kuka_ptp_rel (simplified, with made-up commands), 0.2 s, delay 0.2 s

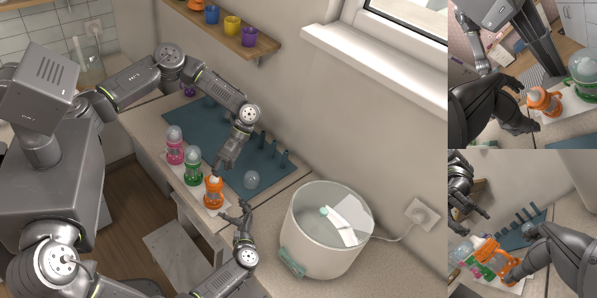R joints 36 11 -53 61 126 -48 -13, 490 110 77, -54 83 -14, 84 54 0, 76, tips 13 -5 105, 18 84 106, 3 84 105, -10 84 102, -24 84 88. L joints 106 42 -124 84 142 -80 -111, 472 206 180, 0 0 -100, 73 68 0, 70, tips 13 2 105, 20 -81 105, 5 -80 105, -9 -34 54, -18 -33 48. Torso joints 823. Base. Camera 336 -524 1028, 12 68 -72, 99 -13 5

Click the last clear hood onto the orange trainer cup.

R: PTP_REL {A1 -5.41, A2 7.44, A3 1.23, A4 11.39, A5 -0.28, A6 3.08, A7 1.74}
R: GRIP(76.3)
L: PTP_REL {A1 -2.85, A2 -0.63, A3 0.08, A4 -5.41, A5 1.43, A6 2.93, A7 2.03}
